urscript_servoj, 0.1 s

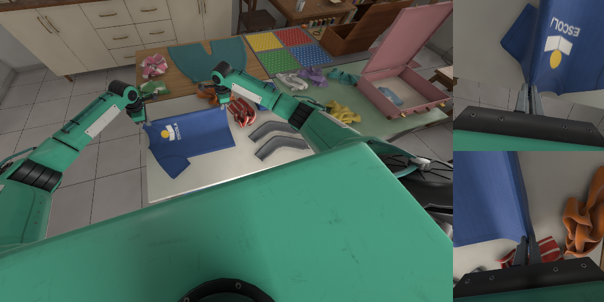R joints 53 25 -57 78 50 -92 -47, 686 -175 892, 10 -1 -99, 99 -3 10, 4. L joints 60 31 -67 77 59 -85 -50, 696 208 892, 10 0 -99, -99 2 -10, 4. Torso joints 726. Base. Head -18 62. Camera 118 -19 1498, 44 -14 -88, -30 -95 0
servoj([0.9263, 0.4387, -0.9887, 1.3652, 0.8764, -1.6059, -0.8269]) # right
rq_move(246) # right
servoj([1.0394, 0.5334, -1.1754, 1.3418, 1.0372, -1.4824, -0.8701]) # left
rq_move(245) # left
set_torso([0.726])
set_base([0.000, 0.000, 0.0000])
set_head([-0.3098, 1.0810])

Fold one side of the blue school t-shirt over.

servoj([0.9385, 0.4600, -0.9746, 1.4275, 0.8712, -1.6217, -0.8026]) # right
rq_move(242) # right
servoj([1.0559, 0.5574, -1.1621, 1.4032, 1.0257, -1.4974, -0.8433]) # left
rq_move(255) # left
